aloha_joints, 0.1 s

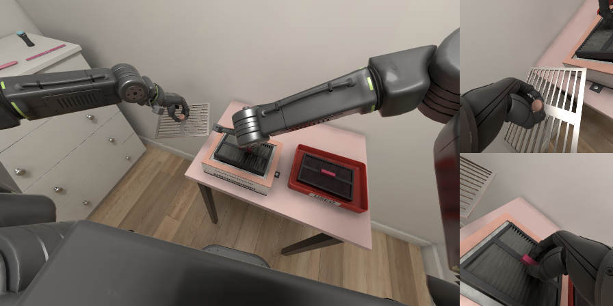R joints 111 8 -120 113 66 -70 126, 454 37 894, -5 10 -99, 97 -21 -7, 8, tips 13 28 104, 20 48 106, 6 49 105, -8 36 47, -18 35 43. L joints 109 72 -119 113 79 -43 20, 513 283 916, 0 0 -100, -90 43 0, 10, tips 14 -30 103, 23 -55 105, 4 -51 105, -8 -36 47, -18 -35 43. Torso joints 667. Base. Camera 125 17 1326, 56 13 -82, 22 -98 0
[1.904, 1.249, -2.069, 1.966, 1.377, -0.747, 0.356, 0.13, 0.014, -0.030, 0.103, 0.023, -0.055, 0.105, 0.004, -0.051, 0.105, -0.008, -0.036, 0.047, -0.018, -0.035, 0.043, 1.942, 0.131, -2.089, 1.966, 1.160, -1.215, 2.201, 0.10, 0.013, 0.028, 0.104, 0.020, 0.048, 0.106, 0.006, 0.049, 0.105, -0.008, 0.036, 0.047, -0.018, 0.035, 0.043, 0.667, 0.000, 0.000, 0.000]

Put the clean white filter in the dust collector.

[1.904, 1.249, -2.069, 1.967, 1.377, -0.747, 0.356, 0.00, 0.014, -0.035, 0.101, 0.020, -0.050, 0.104, 0.005, -0.050, 0.103, -0.008, -0.035, 0.047, -0.018, -0.035, 0.043, 1.934, 0.066, -2.114, 1.958, 1.126, -1.273, 2.245, 0.00, 0.014, 0.037, 0.102, 0.019, 0.042, 0.104, 0.005, 0.045, 0.103, -0.008, 0.036, 0.047, -0.018, 0.035, 0.043, 0.667, 0.000, 0.000, 0.000]
